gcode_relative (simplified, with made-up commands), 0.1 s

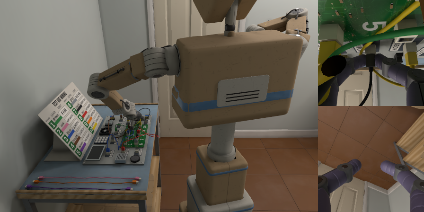R 321 -255 231, 17 4 -98, -26 97 0, 26, tips 0 -21 146, 0 21 147. L 473 334 34, 71 -20 -67, 28 96 0, 5, tips 0 11 145, 0 -11 146. Base. Camera -842 430 772, 88 -16 -45, -20 -98 -5

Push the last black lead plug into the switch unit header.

T1 G91 G1 X-0.4 Y-0.5 Z0.0 A0.0 B0.0 C0.0 S25.8
T2 G91 G1 X0.4 Y-0.1 Z-1.7 A0.0 B0.0 C0.0 S0.0
